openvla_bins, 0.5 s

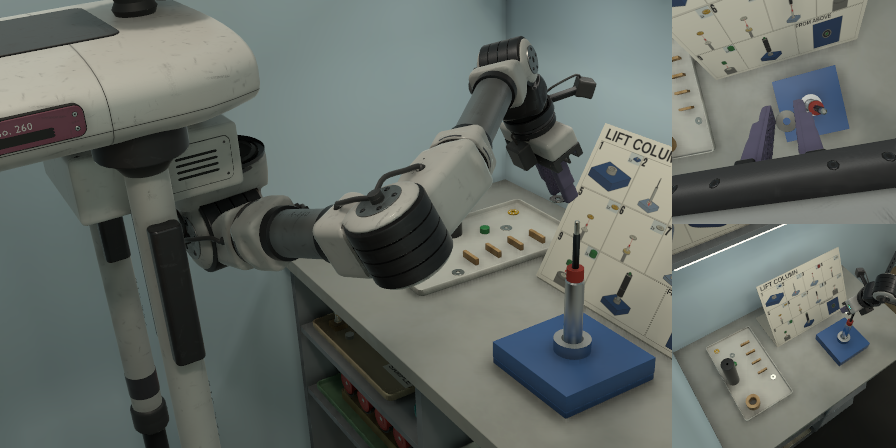R 325 -50 1268, 46 70 55, 43 37 -82, 22. Base. Camera 819, -8 -90 -43

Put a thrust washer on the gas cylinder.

131 148 102 128 128 128 43 128 128 128
